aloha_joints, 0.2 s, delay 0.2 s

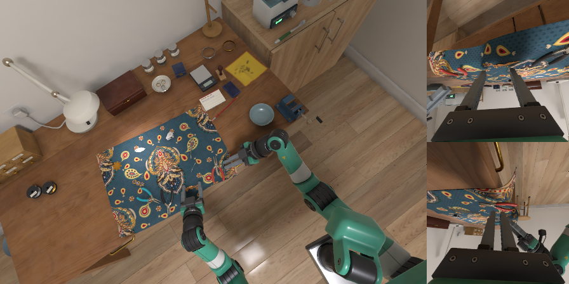R joints -10 59 58 -137 93 125, 535 62 801, 17 72 -67, -97 23 0, 10. L joints 12 31 111 -160 95 164, 526 229 776, 74 -19 -65, 25 97 0, 54. Torso joints 95. Base. Camera 345 123 1697, 32 -6 -95, -45 -89 -10
[0.216, 0.539, 1.942, -2.789, 1.663, 2.866, 0.68, -0.172, 1.034, 1.016, -2.388, 1.620, 2.187, 0.12, 0.095, 0.000, 0.000, 0.000]

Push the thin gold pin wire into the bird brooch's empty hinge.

[0.216, 0.521, 1.932, -2.789, 1.637, 2.856, 0.68, -0.172, 1.033, 1.017, -2.388, 1.620, 2.187, 0.12, 0.095, 0.000, 0.000, 0.000]
